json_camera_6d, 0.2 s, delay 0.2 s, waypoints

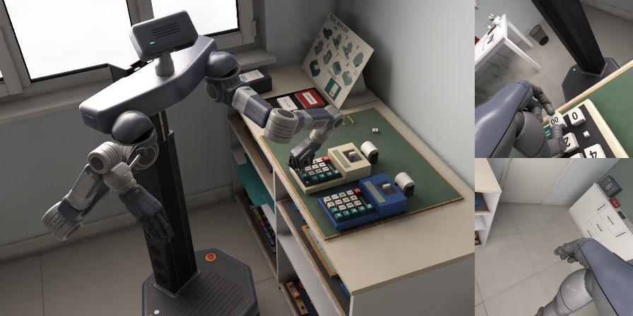R -230 189 1540, 8 78 62, 80 32 -50, 96, tips 15 -12 123, 21 106 124, 4 106 125, -13 107 122, -28 104 102. L 236 38 2083, 7 78 62, 94 -25 21, 8, tips 18 -30 107, 18 -61 109, 7 -46 63, -10 -42 56, -22 -42 51. Base. Camera 1406, -7 -78 -62
{"right": {"position": [-0.230, 0.189, 1.540], "rotation": [0.593, -0.535, 0.602, 0.802, 0.321, -0.504], "gripper": 0.096, "thumb": [0.015, -0.012, 0.123], "index": [0.021, 0.106, 0.124], "middle": [0.004, 0.106, 0.125], "ring": [-0.013, 0.107, 0.122], "little": [-0.028, 0.104, 0.102]}, "left": {"position": [0.236, 0.038, 2.083], "rotation": [-0.322, -0.571, 0.755, 0.944, -0.253, 0.212], "gripper": 0.008, "thumb": [0.018, -0.030, 0.107], "index": [0.018, -0.061, 0.109], "middle": [0.007, -0.046, 0.063], "ring": [-0.010, -0.042, 0.056], "little": [-0.022, -0.042, 0.051]}, "base": [0.000, 0.000, 0.000]}

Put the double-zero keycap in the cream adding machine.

{"right": {"position": [-0.229, 0.188, 1.540], "rotation": [0.599, -0.532, 0.599, 0.798, 0.330, -0.504], "gripper": 0.096, "thumb": [0.015, -0.012, 0.123], "index": [0.021, 0.106, 0.124], "middle": [0.004, 0.106, 0.125], "ring": [-0.013, 0.107, 0.122], "little": [-0.028, 0.104, 0.102]}, "left": {"position": [0.236, 0.041, 2.084], "rotation": [-0.323, -0.568, 0.757, 0.944, -0.252, 0.214], "gripper": 0.000, "thumb": [0.018, -0.039, 0.102], "index": [0.020, -0.050, 0.103], "middle": [0.007, -0.045, 0.064], "ring": [-0.011, -0.042, 0.056], "little": [-0.021, -0.041, 0.051]}, "base": [0.001, 0.000, 0.000]}
